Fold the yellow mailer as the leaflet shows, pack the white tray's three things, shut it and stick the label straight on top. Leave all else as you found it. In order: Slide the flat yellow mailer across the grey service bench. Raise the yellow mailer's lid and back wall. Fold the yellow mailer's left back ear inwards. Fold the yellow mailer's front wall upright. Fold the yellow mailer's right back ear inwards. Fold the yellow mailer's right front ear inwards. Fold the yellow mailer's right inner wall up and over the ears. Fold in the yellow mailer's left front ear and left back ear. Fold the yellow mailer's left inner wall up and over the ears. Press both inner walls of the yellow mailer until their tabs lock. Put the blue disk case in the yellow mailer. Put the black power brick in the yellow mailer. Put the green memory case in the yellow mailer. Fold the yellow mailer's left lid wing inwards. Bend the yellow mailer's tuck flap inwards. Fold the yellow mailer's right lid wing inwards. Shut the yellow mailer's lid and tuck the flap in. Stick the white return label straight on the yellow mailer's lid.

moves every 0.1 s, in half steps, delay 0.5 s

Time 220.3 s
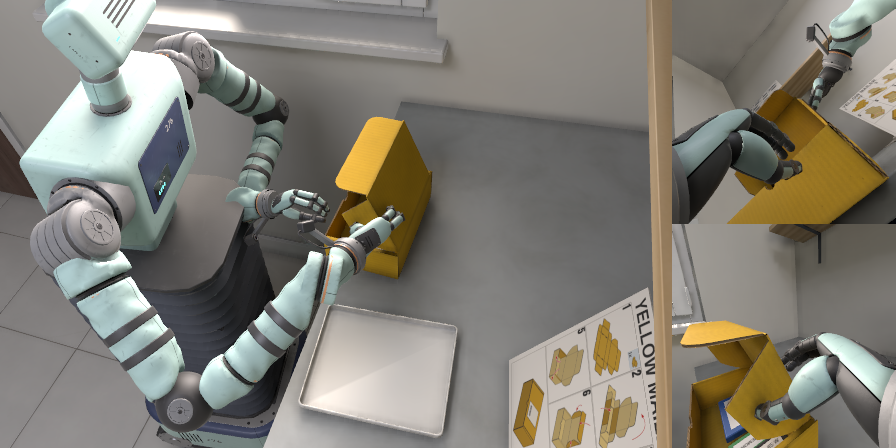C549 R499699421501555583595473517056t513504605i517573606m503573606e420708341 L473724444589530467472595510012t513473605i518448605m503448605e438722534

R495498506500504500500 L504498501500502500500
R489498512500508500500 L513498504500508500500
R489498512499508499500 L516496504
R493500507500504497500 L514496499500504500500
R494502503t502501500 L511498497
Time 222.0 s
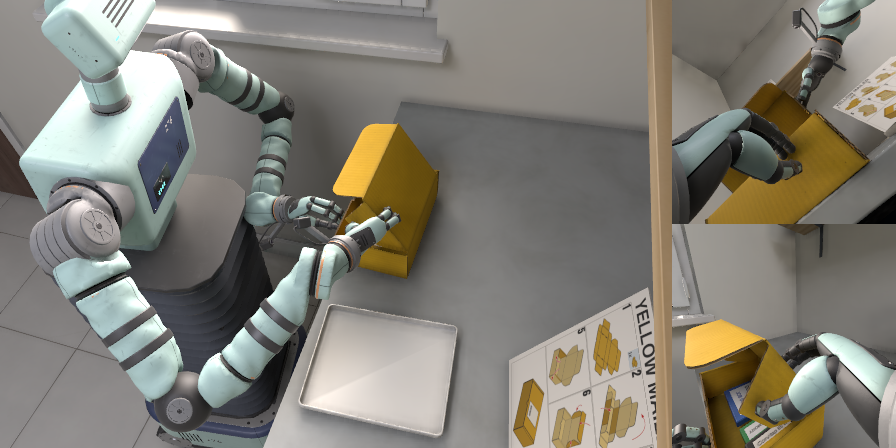C549 R497702422499560580596477518055t513506604i518574605m503575605e421707340 L481726442588531463472595512011t513473605i518450605m503449605e443719534

R500496500i499498500m500495501 L486484509502490504500i501495501
R503496500m500495500 L470468518503484508500
R500494500m500496500 L463452520503478514500i499500500
Ri500501500 L467442515504474520500i499502499e467528477
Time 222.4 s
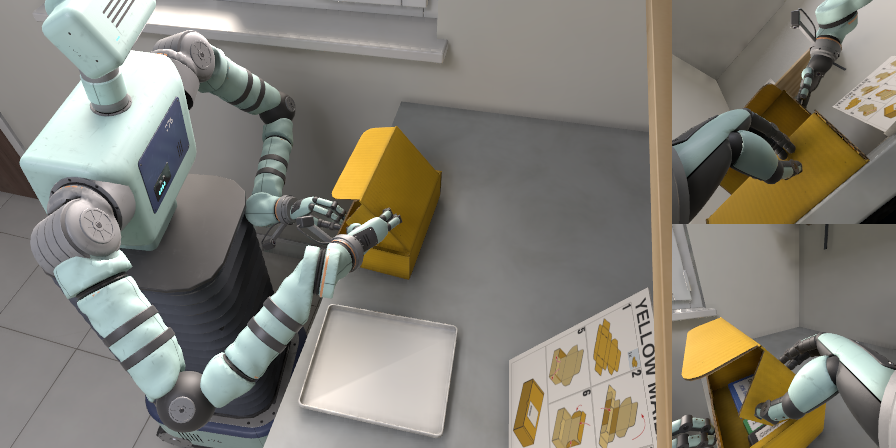C549 R497702422497561579596479519056t513505605i518573606m503575605e422706340 L481726442588531463472595512011t513473605i517450605m503449605e443719534

Rm500498500 L479436508504472523500i500503499e471532457
L490436502504472523500e472534436
R499498501 L494436500502472521500e472534422
Rm500499500 L496432502502474521500e472530406
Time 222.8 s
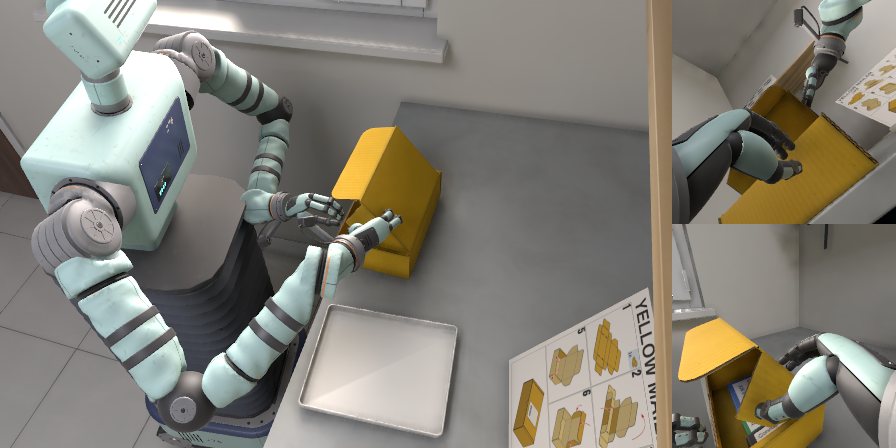C549 R498702422497561579596479519054t513505605i517571606m504572605e422706340 L478721445589536471466593511014t513473605i518445606m503449605e438722534

L499422501502480527500e479524388
L504412498501484528500e488510369
Rm500499500 L515412495500490524500e503492370
L527422492499496516500e526476393
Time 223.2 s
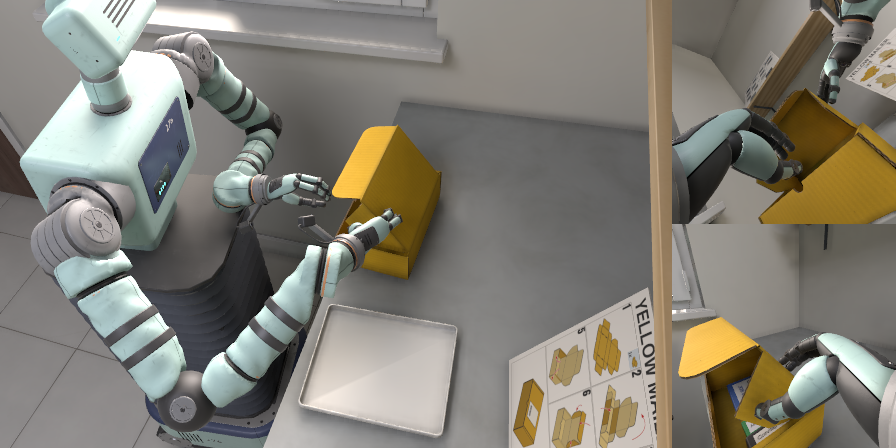C549 R498702422497561579596479519054t513505605i517572606m504572605e422706340 L474708447585552491448586504012t513473605i518448605m503449605e431729521

Rm500499500 L538456491500502503500e547476459
L545486490501504493500e553484519
Rm499499500 L545500493500506489500
L539502493500506489500
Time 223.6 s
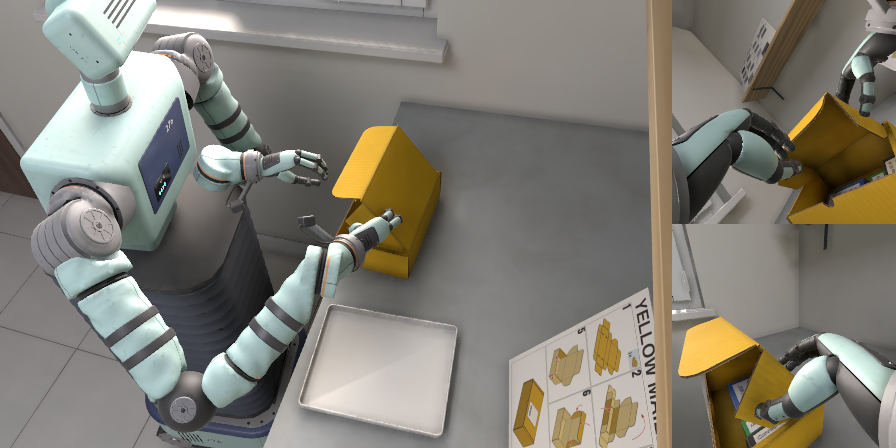C549 R498702422497561579596479519055t513505605i517572606m504572605e422706340 L474692447573568503432573497012t513473605i518448605m503449605e429731493

L523500496500504492500
hold
Rm500499500
hold
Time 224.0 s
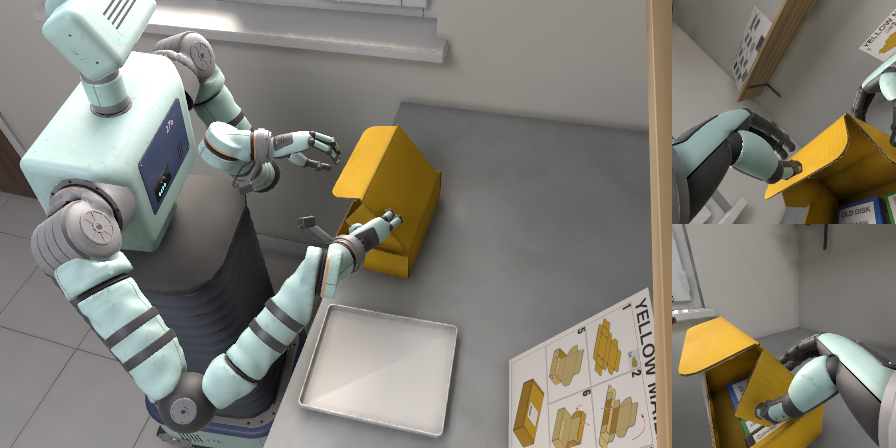C549 R498702422497561579596479519055t513505605i517573606m504573605e422706340 L483684444572570503430572498012t513473605i518448605m503449605e438727491

R497498503m500499500 L499500501
R493496510503502497500 L506510500500502500500
R489492515505504494500i501500499 L510522498500506497500
R490494510503502497500 L501528501498512485500
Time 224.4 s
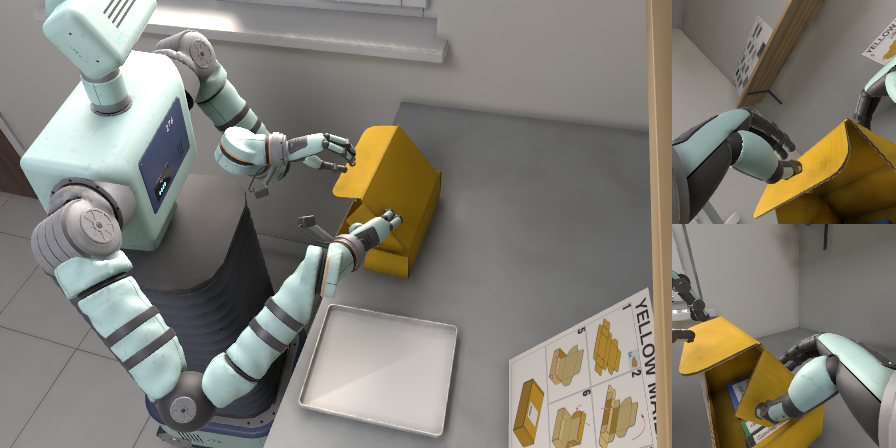C549 R498702422498561579596479519055t513505605i517573606m503573605e422706340 L488685443575566501434575500012t513473605i518448605m503449605e441727494

R493498507499500501500 L493532505497516470500e524488604
R495500506496498504500 L490538507497520465500e526476614
R494502503493496505500i499500501 L492542506496522466500e521468607
R490504502493494505500 L492544506493522466500t500503500e516466591
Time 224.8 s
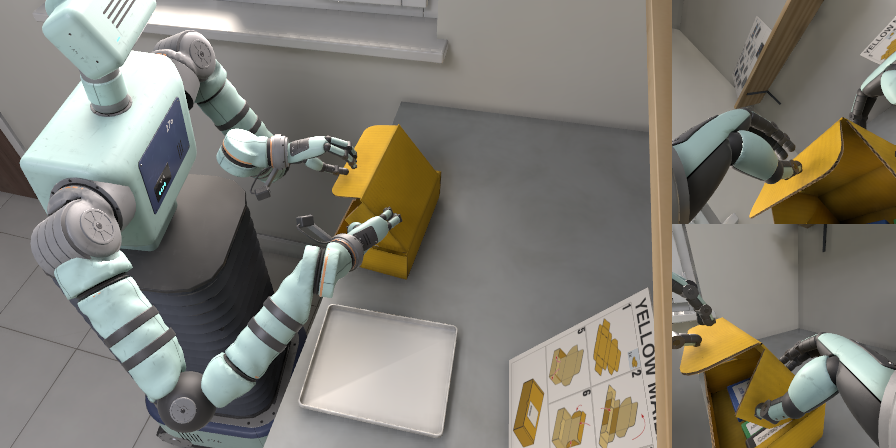C549 R497701423500559581596476517055t513505605i518573605m503573605e421707341 L489688442575566499434575501012t512473605i518448605m503449605e441727498

R490504502493494507500 L493542505493522466500
L497526503496514480500t500505501
R497498500499498501500
Lt500505501
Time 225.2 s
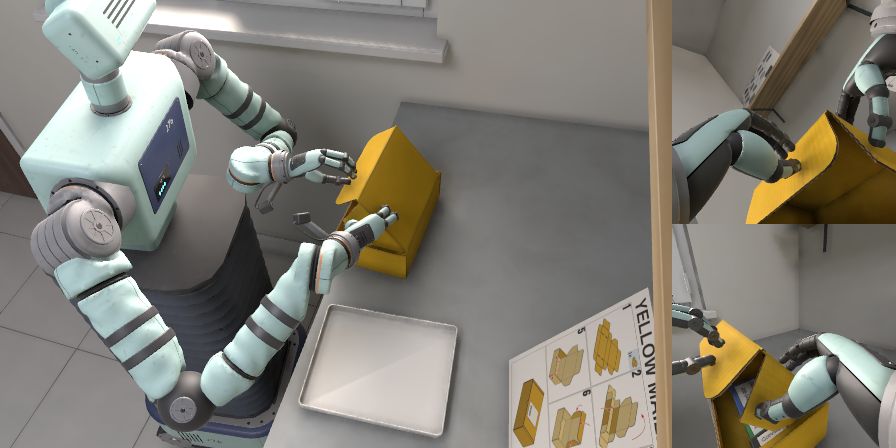C549 R496702424498561579596479519055t513505605i518573605m503573605e422706340 L488695443588545486455589507010t513470604i518448605m503449605e445723520

L499498499
L499500499500502497500t500505501
R492500503497498503500 L496512502497508486500t501504501
R485502505494496503500m500497499 L494524503493516475500
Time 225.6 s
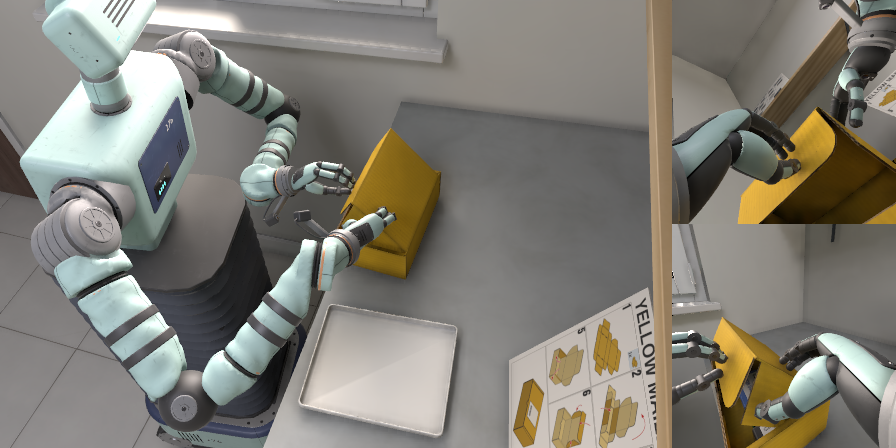C549 R495703424494564577596482522056t513505605i517573606m503574605e423705339 L487701443592531476470595508010t513471604i518448605m503449605e447718530

R485504505493496505500 L497532503490518472500
R486504506492498506500 L499534501491514478500
R486504506492498506500m501495500 L499530501494510483500
R486504506490500505500m501495500 L496524502495508490500t501502501
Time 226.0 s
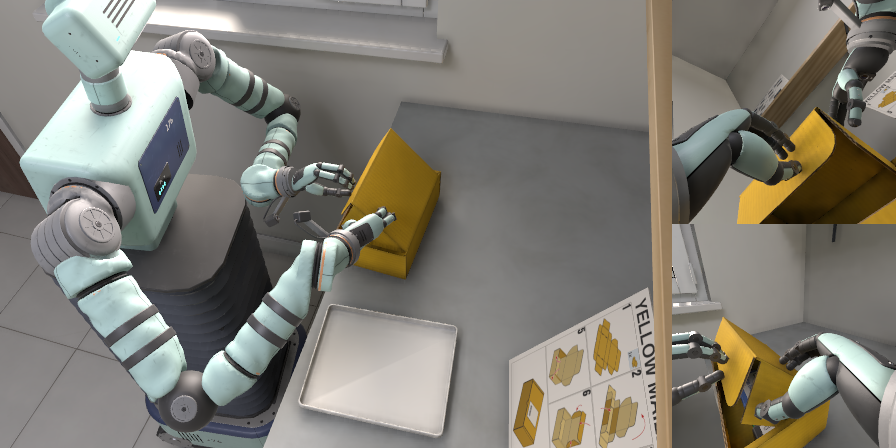C549 R494703424493564576596483523056t513505605i517573606m503575605e423704339 L487702443593527473474596508013t512474604i518448605m503449605e447718531

R486506506490500505500m500495500 L496518502498504496500
R488508508490500505500m500494500 L494512503
R488508508492500506500 L492504503t501500500
R488508508492500506500 L492500503
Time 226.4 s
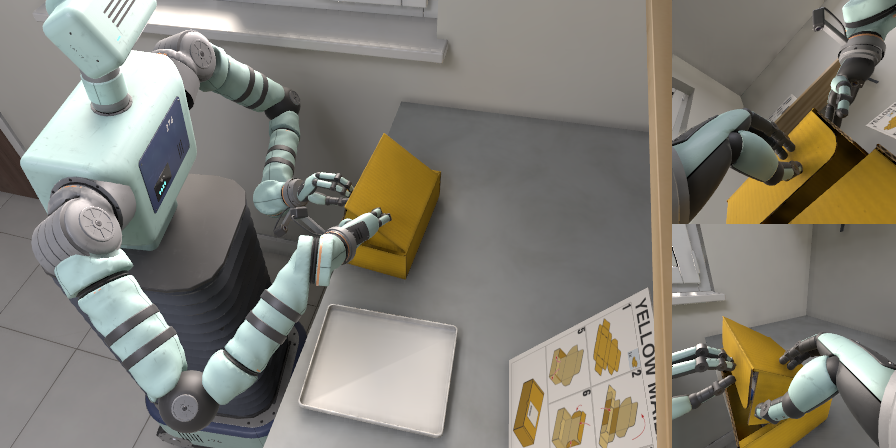C549 R492705425489568572596488526056t513505605i517573606m504575605e424702338 L487708443592509462492600504013t513474604i518448605m503449605e446716535

R489506506m499493500 Lt500498500
R493502505m499492500 Lt500497499i500498501
hold
Rm499491500 Lt499497499i499497501m500498501
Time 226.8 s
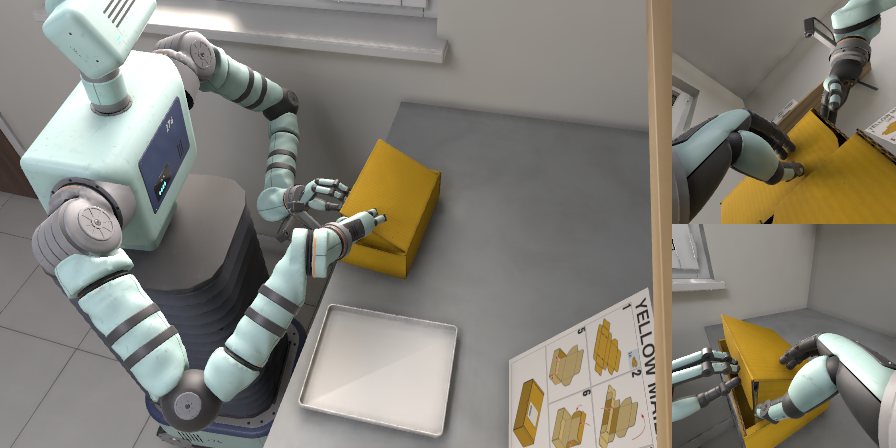C549 R490706426487573567596493526056t513505605i517573606m504575605e426700338 L485712444592507460494600503015t513476605i518450605m503449605e445717535

Rm500490500
Lt499498500
R494502503497498503500m500489500 L500496500i500496502e508496497
R489512509492498506500 L487492505t500499500m500498501
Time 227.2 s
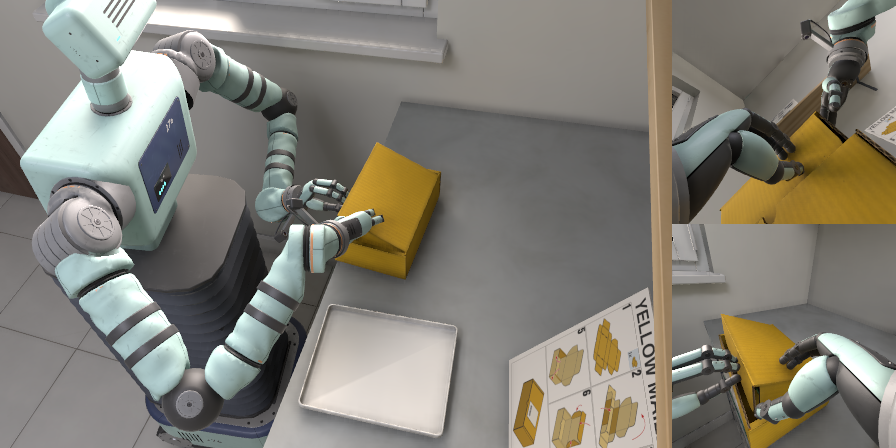C549 R489707426487574566596494526057t513505605i517573606m504576605e426700338 L485712444592507460494600503012t514474605i518450605m503449605e445717535

R484520515486500509500 L476488511
R484524515485500510500m499490499 L471488514t500501500i501497500
R486520512486498509500m499495499 L469488513i501501499m500501499
R490516507489498506500m499498500 L479492508
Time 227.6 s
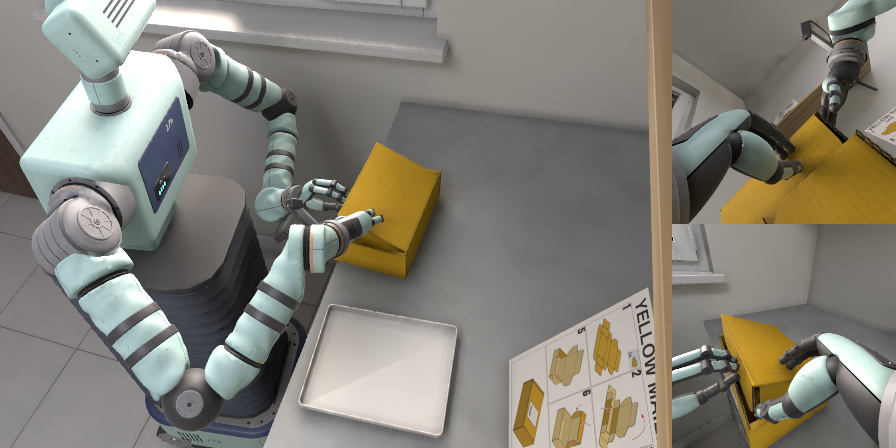C549 R489707426486575565596495526056t513505605i517573606m504576605e426700338 L484712444592507460494600503010t513472605i517450605m503449605e445717535

R493514505490500505500m499501500
R494512503m500503501
R496510502m500504501
R496506502m500505501
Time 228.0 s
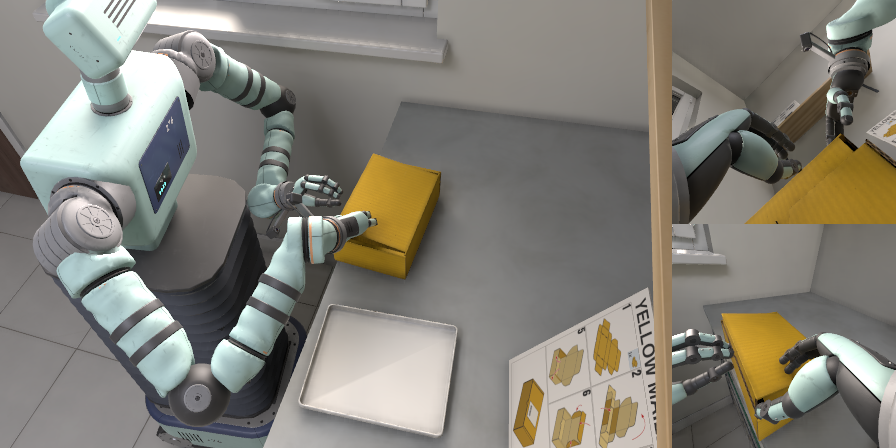C549 R486712429481580557596503527051t513505605i517573606m503566605e430698339 L479710447592507461494600503013t513473604i518447606m503448606e443717538

Rm500505501
Rm500506501
Rm500507501
Rm500507501
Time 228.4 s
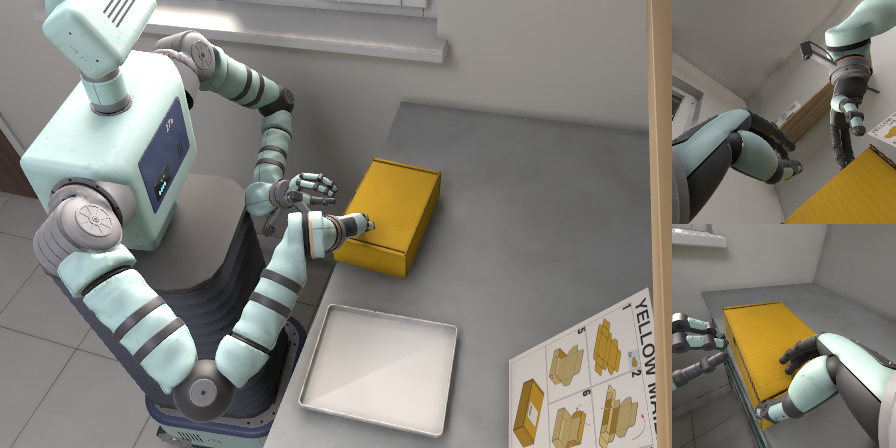C549 R485715429480582554596507526052t513505605i517573606m503567605e430698340 L478710447592507461494600503012t512473604i518448606m503448605e442717538

Rm500508501
R498488496t500503500i500496500m500497501 L507494504503496508500
R492468485t500509500i500491500m500496501 L523486508505488524500
R489454462497504497500t500510500i500490500m500490500 L533480511508482535500e501500499
R485456431491512492500t500510500i500496500m500494500 L536476511513480539500
R484464411487518488500t500503500i500495500m500495500 L536476511513482542500
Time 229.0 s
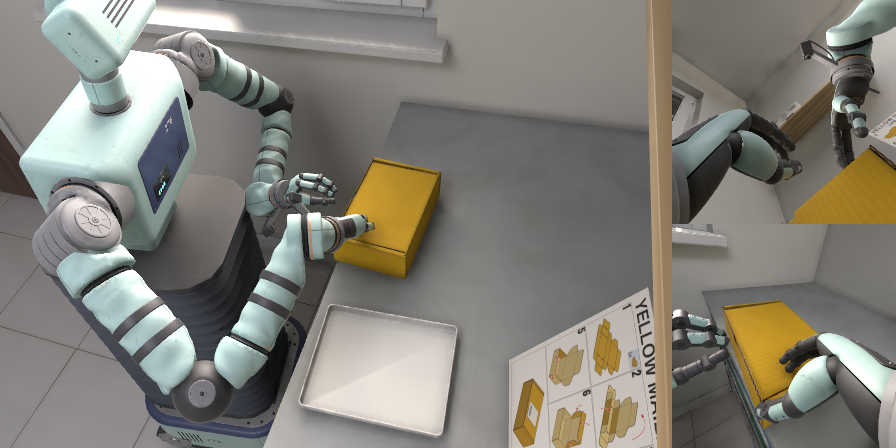C549 R485715429480582554596506526053t513505605i517573606m504570605e430698340 L478710447592507461494600503012t512473604i518448606m503448605e442717538

R486478406484520485500t500503500e441472446 L534480510512484543500
R489486403481522482500t500504499i500495499m500497499e434478450 L537482510512488543500
R491490401481524482500t500502499i500499499m500499499 L539486511510494545500e516502477
R491490401481524482500 L539490511507500545500e519498479
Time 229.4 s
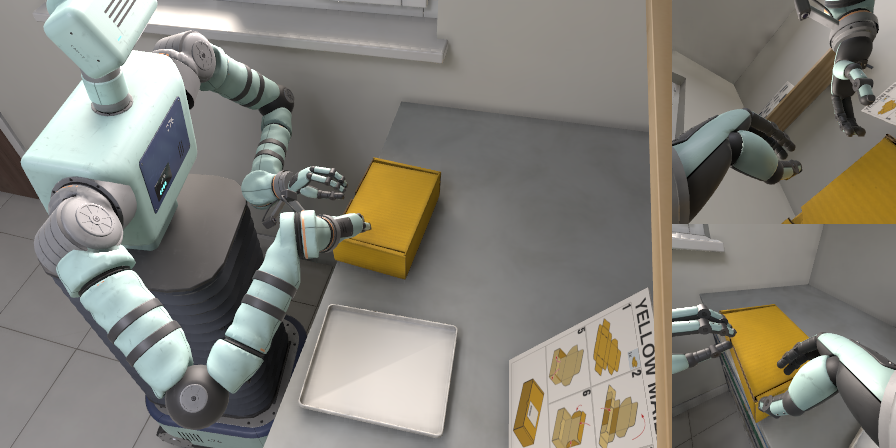C549 R483708420485584552597504522036t513515605i517564606m504563606e427692333 L485708450591531473470595507012t512473605i518448606m503448605e443717538

R491488401481524482500 L537492510505504545500e522494482
R489488403481524482500 L534494510503508547500e526490483
R489490403479524481500 L533496509503510547500e529486483
R491490404479524481500 L534498507505512545500e533480485
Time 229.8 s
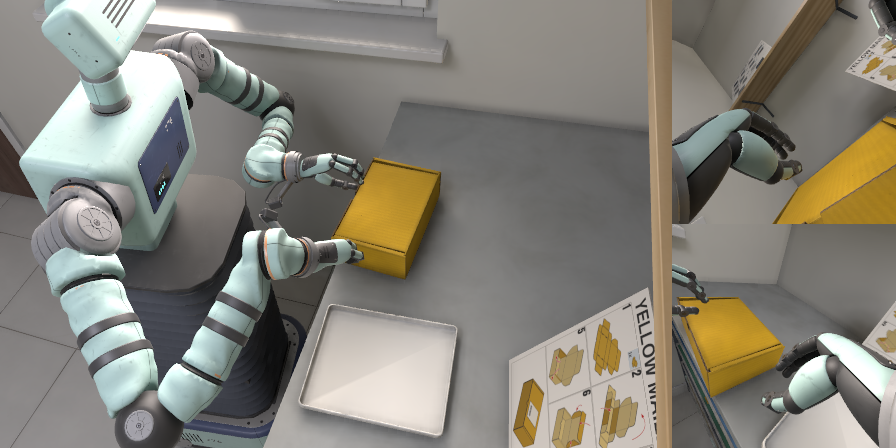C549 R481705398504591542600494505028t513519604i517559605m504560605e413686321 L493705452577562484439579511012t512473605i518448606m503448605e444718534

R492490403481524482500 L536498509505514545500e539472490
R491492404481524482500 L533498511506520544500
R491492404481526480500 L530498514507526539500
R492490403481526480500 L528496517508530532500
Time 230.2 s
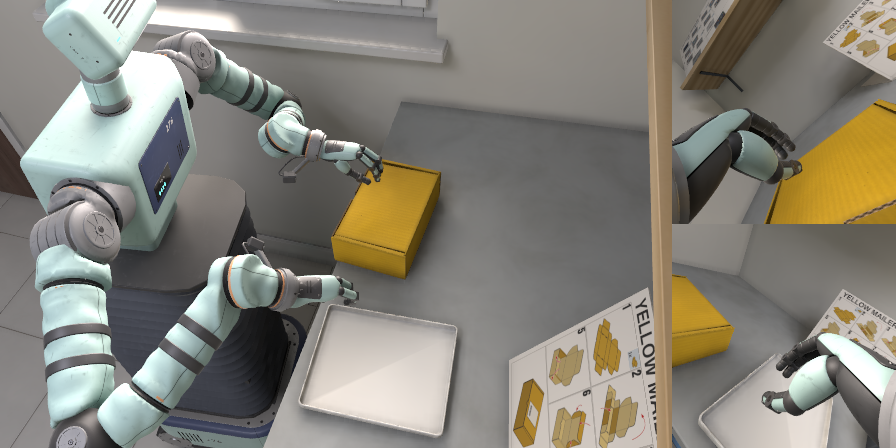C549 R480703376523594526597480489029t513518604i517560605m504560605e396678314 L501705454550585483417553518012t512473605i518448606m503449605e449716530

R491490401481524482500 L523494519508536527500
R491492401481524482500 L522494520508540524500
R491492401479526481500 L521496522508542521500
R491492401479526481500 L519494520509542519500e523470499
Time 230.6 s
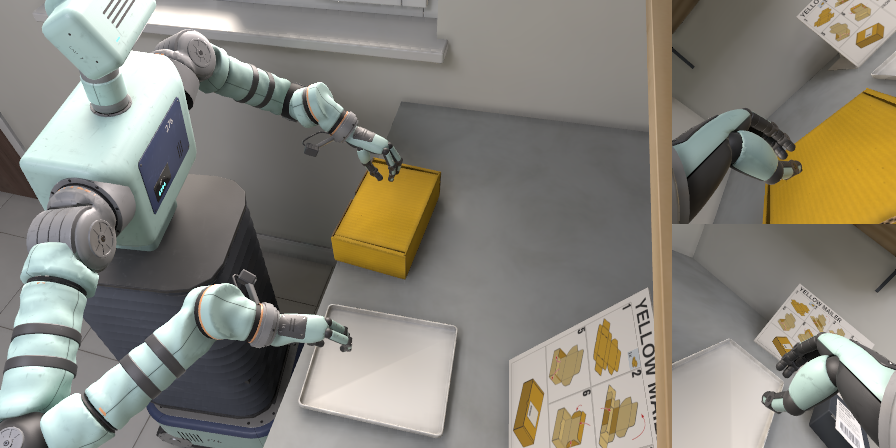C549 R479701354539592508590464476030t513518604i517561605m504560605e380672312 L508706456518597483408523533012t512473605i518448606m503448605e458709531

R491492401481526482500 L519494520509542519500
R492494411482524484500 L518494519506542520500
R493494428485520486500 L518496519508540518500
R494496454490514490500e493522507 L513496515505530513500
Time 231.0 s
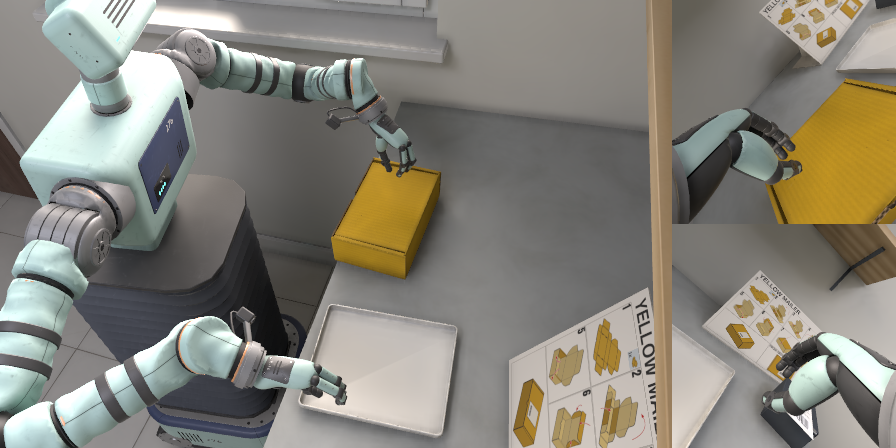C549 R478699332551585487579448467030t513518604i517561605m504560605e369673313 L513705460495599488420503560012t512473605i518448606m503448605e464699535

R496498480
L497496503501502501500
hold
L499498501
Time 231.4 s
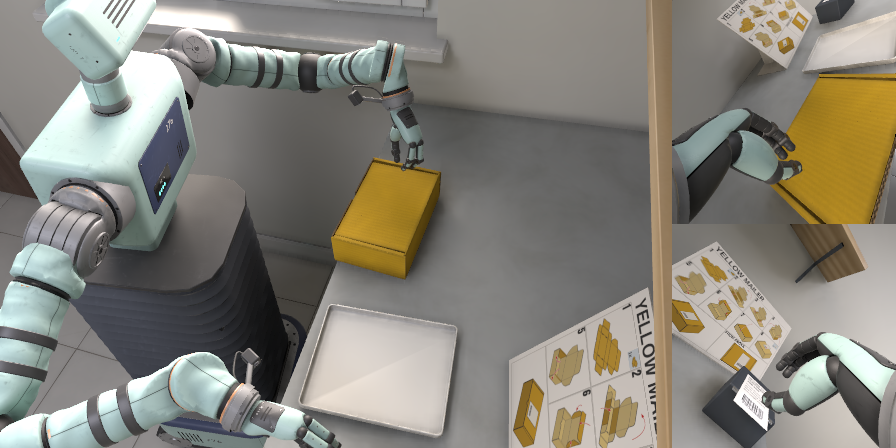C549 R476698312556576468566435462030t513518604i517561605m504560605e364681316 L517705465478598499443488582012t512473605i518448606m503448605e469692533

hold
hold
hold
R497494503
